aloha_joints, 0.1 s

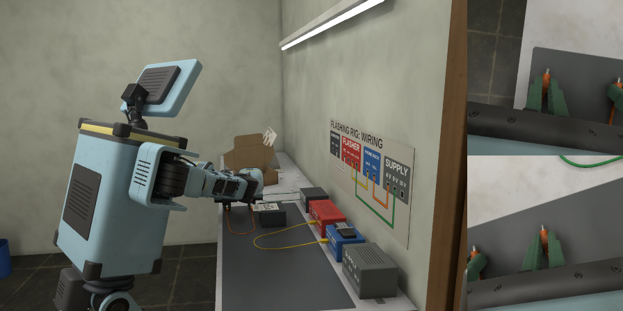R joints 88 1 -79 47 -113 54 1, 658 34 15, 33 33 -89, 70 -72 0, 11. L joints 89 16 -91 81 -135 93 113, 564 114 15, 34 34 -88, 70 -72 -1, 11. Torso joints 456. Base. Camera -442 -1073 647, 65 72 -23, 73 -68 -6
[1.559, 0.272, -1.580, 1.422, -2.363, 1.614, 1.972, 0.10, 1.541, 0.018, -1.387, 0.815, -1.975, 0.950, 0.018, 0.10, 0.456, 0.000, 0.000, 0.000]

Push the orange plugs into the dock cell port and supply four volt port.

[1.577, 0.318, -1.566, 1.514, -2.348, 1.660, 1.990, 0.00, 1.562, 0.045, -1.389, 0.896, -1.983, 0.988, 0.075, 0.00, 0.456, 0.000, 0.000, 0.000]
